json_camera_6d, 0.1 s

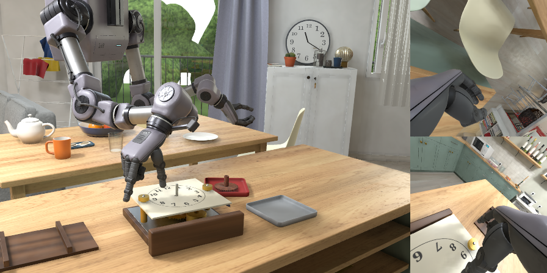R -142 122 952, -2 97 23, -69 16 -71, 69, tips 15 -10 123, 26 105 125, 5 44 74, -11 40 66, -27 38 60. L 190 -97 1728, 96 -8 25, -1 -97 -24, 17, tips 15 -31 124, 22 -62 125, 5 -63 125, -12 -63 121, -32 -64 109. Base. Camera 1301, 2 -97 -23
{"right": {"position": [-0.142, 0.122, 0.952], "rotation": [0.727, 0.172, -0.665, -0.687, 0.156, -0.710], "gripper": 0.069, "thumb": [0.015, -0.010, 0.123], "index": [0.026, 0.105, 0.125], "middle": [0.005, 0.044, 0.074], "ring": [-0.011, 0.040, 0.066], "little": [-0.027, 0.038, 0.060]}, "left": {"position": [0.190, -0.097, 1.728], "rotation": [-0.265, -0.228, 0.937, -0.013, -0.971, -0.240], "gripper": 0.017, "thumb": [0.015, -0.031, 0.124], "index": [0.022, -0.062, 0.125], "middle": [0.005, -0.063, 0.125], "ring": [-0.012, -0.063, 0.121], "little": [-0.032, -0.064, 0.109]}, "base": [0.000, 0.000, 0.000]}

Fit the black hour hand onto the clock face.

{"right": {"position": [-0.131, 0.114, 0.961], "rotation": [0.815, 0.148, -0.560, -0.579, 0.179, -0.795], "gripper": 0.053, "thumb": [0.015, 0.003, 0.124], "index": [0.025, 0.096, 0.126], "middle": [0.005, 0.044, 0.074], "ring": [-0.011, 0.040, 0.066], "little": [-0.027, 0.038, 0.059]}, "left": {"position": [0.190, -0.097, 1.728], "rotation": [-0.265, -0.228, 0.937, -0.013, -0.971, -0.241], "gripper": 0.016, "thumb": [0.015, -0.031, 0.124], "index": [0.021, -0.062, 0.125], "middle": [0.005, -0.064, 0.125], "ring": [-0.012, -0.063, 0.121], "little": [-0.032, -0.063, 0.109]}, "base": [0.000, 0.000, 0.000]}
